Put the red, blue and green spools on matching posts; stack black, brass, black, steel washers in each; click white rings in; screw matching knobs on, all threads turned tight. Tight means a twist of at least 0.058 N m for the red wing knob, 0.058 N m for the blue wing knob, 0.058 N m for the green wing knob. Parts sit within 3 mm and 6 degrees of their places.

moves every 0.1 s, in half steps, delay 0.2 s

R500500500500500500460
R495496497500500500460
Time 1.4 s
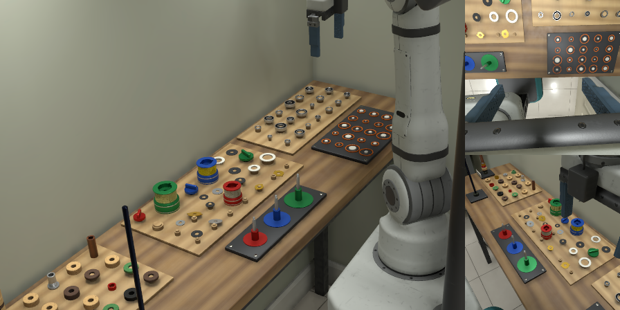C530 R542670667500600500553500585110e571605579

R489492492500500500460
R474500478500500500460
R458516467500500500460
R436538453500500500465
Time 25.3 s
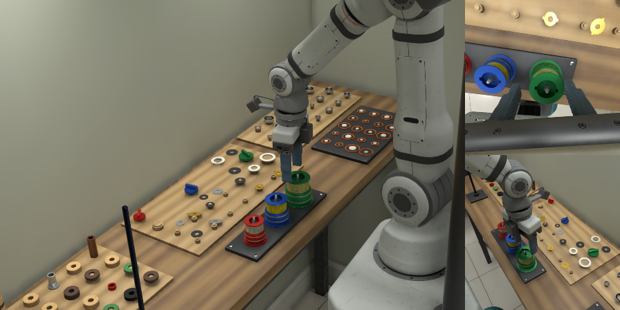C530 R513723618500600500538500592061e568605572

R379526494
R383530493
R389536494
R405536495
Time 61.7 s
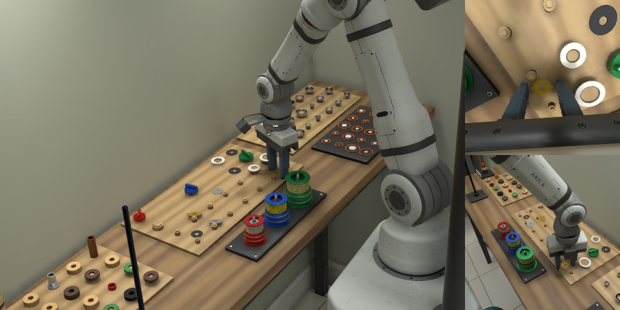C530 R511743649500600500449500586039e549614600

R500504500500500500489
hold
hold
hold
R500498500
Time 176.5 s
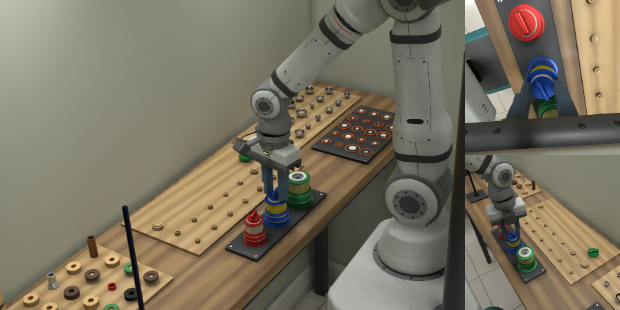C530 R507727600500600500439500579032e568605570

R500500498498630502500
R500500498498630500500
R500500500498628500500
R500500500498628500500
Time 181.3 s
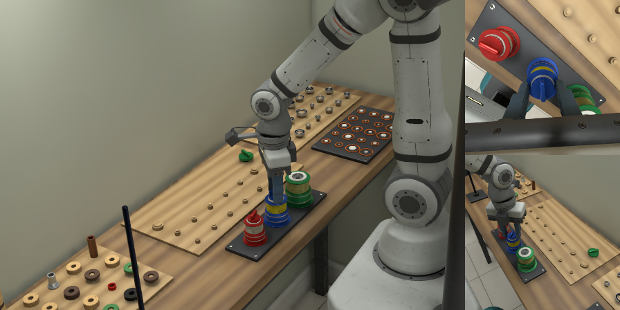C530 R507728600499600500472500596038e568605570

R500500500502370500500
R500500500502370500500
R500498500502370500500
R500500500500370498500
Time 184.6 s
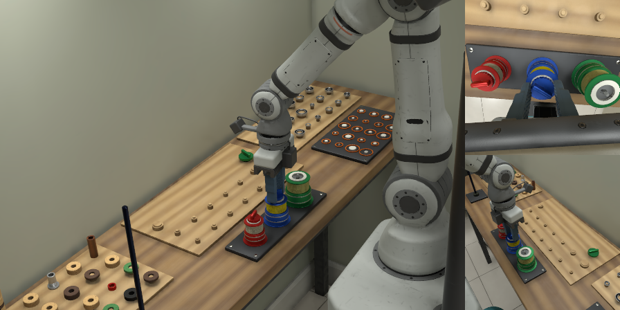C530 R507728600500600500563500578032e568605570

R500498500500630502500
R500498500500630502500
R500498500500630502500
R500500500500630502500
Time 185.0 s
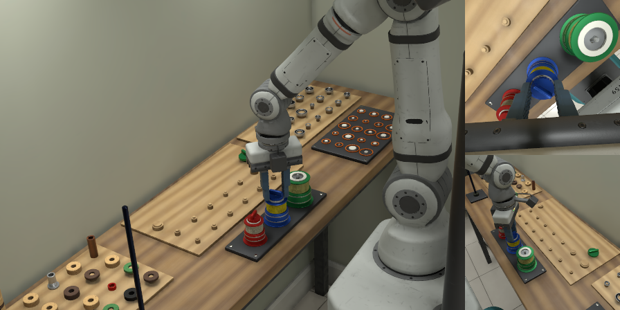C530 R507728600500600500600500500032e568605570

R500500500500630502500
R500500500500630502500
R500500500500630502500
R500500500500630500500
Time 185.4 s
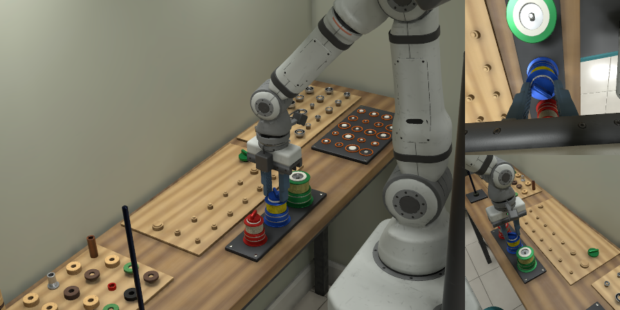C530 R507728600500600500562500422032e568605570

R500500500500620500500
R500498500500580500500
hold
hold
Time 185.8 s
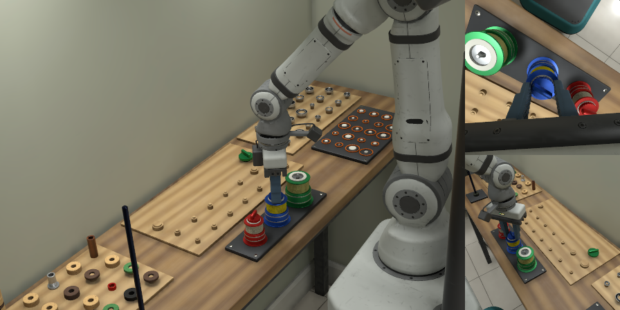C530 R507728600500600500483500401032e568605570

hold
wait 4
R500496500500500500510
R500496500500500500506
hold
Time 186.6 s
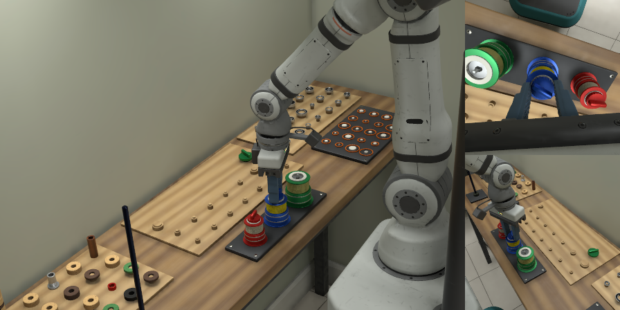C530 R507728600500600500477500403032e568605570

hold
R500500500500474500500
R500500500500426500500
R500500500500388500500
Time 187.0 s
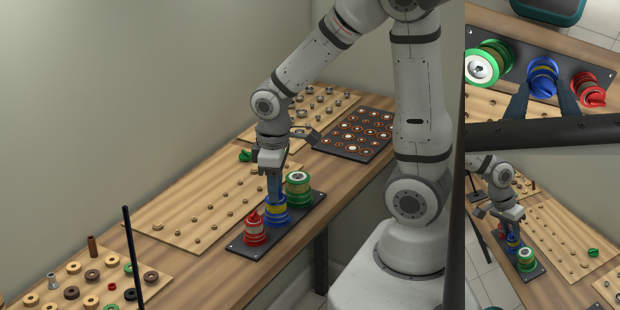C530 R507727600500600500482500402038e568605570

R500500500500372500500
R500500500500370500500
R500500500500370500500
R500500500500370498500
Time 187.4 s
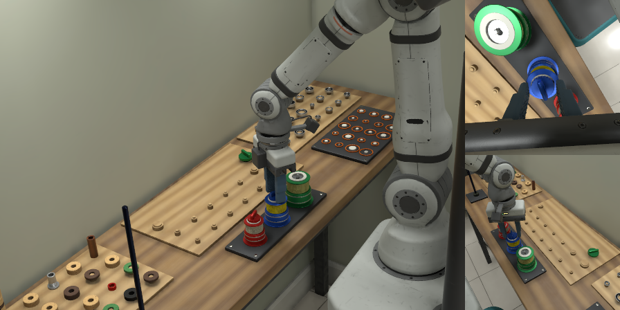C530 R507727600500600500550500413038e568605570

R500500500502370498500
R500500498502370500500
R502500498500370500500
R502500500500370500500
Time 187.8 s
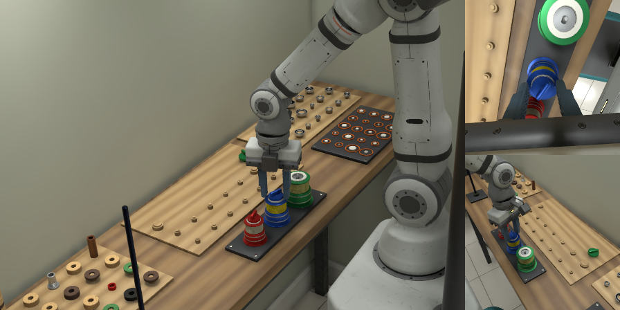C530 R507727600500600500600500496038e568605570

R500500502500370498500
R500500500502370500500
R500500500502370500500
R500500500500370500500
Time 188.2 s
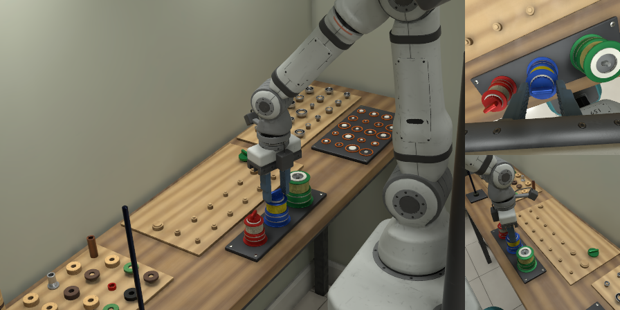C530 R507728600500600500566500575038e568605570

R500500500500370498500
R498500500502370498500
R500498500502370500500
R500498500500370500500
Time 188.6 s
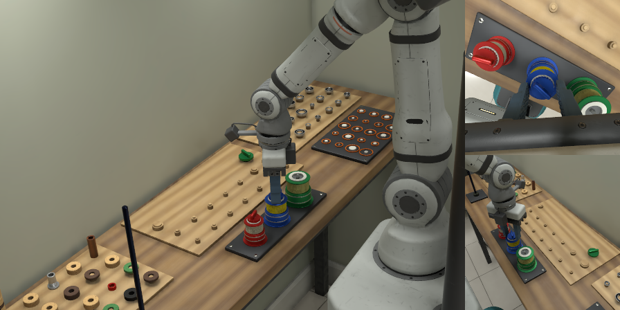C530 R507728600500600500482500598038e568605570

R500500500500370500500
R500500500502370500500
R500500500502370500500
R500500500502370498500
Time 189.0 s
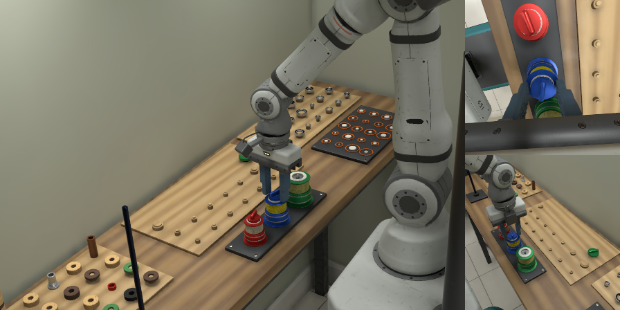C530 R507728600499600500412500548038e568605570

R500500500500370498500
R500500500500370500500
R502500500500370500500
R500500500502398500500
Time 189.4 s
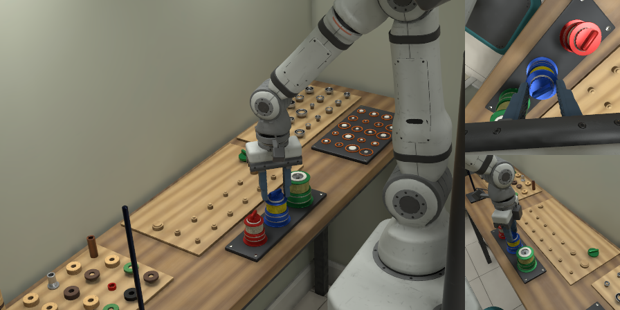C530 R507727600500600500404500472038e568605570

R500498500500444500500
hold
hold
hold
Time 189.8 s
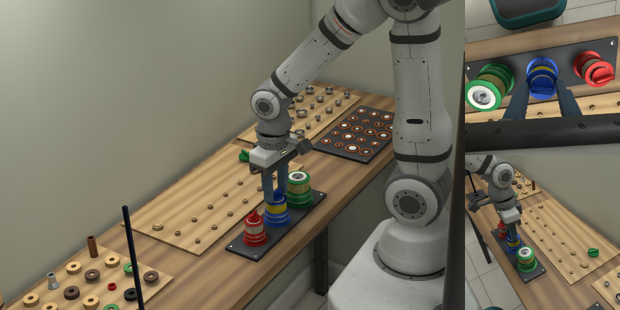C530 R507727600500600500435500424038e568605570

hold
hold
R500502500
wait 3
R500500500502500500490
